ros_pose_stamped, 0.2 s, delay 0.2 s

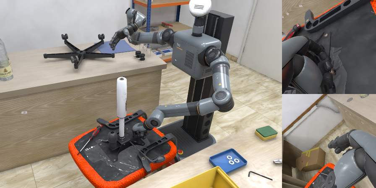R 513 -141 1109, 48 77 -42, 74 -62 -27, 96, tips 17 -13 122, 29 106 124, 6 107 125, -18 107 121. L 545 153 615, 1 1 -100, -53 85 1, 0, tips 17 -36 107, 25 -54 109, 6 -44 68, -13 -41 60. Camera 1092 1025 1584, -45 -71 -54, -86 52 3
right_pose: {position: {x: 0.5129, y: -0.1409, z: 1.1088}, orientation: {x: -0.791, y: -0.291, z: -0.427, w: 0.328}}
right_gripper: {position: 0.0960}
right_thumb: {thumb_x: 0.0168, thumb_y: -0.0127, thumb_z: 0.1219}
right_index: {index_x: 0.0291, index_y: 0.1059, index_z: 0.1235}
right_middle: {middle_x: 0.0056, middle_y: 0.1070, middle_z: 0.1246}
right_ring: {ring_x: -0.0180, ring_y: 0.1068, ring_z: 0.1211}
left_pose: {position: {x: 0.5445, y: 0.1535, z: 0.6154}, orientation: {x: -0.275, y: 0.961, z: 0.005, w: 0.007}}
left_gripper: {position: 0.0000}
left_thumb: {thumb_x: 0.0171, thumb_y: -0.0358, thumb_z: 0.1075}
left_index: {index_x: 0.0246, index_y: -0.0543, index_z: 0.1093}
left_middle: {middle_x: 0.0056, middle_y: -0.0440, middle_z: 0.0679}
left_ring: {ring_x: -0.0134, ring_y: -0.0415, ring_z: 0.0600}

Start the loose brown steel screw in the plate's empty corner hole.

right_pose: {position: {x: 0.5129, y: -0.1408, z: 1.1089}, orientation: {x: -0.790, y: -0.291, z: -0.428, w: 0.328}}
left_pose: {position: {x: 0.5446, y: 0.1534, z: 0.6155}, orientation: {x: -0.275, y: 0.961, z: 0.005, w: 0.007}}
left_gripper: {position: 0.0053}
left_thumb: {thumb_x: 0.0171, thumb_y: -0.0316, thumb_z: 0.1075}
left_index: {index_x: 0.0249, index_y: -0.0632, index_z: 0.1088}
left_middle: {middle_x: 0.0056, middle_y: -0.0439, middle_z: 0.0742}
left_ring: {ring_x: -0.0133, ring_y: -0.0401, ring_z: 0.0662}
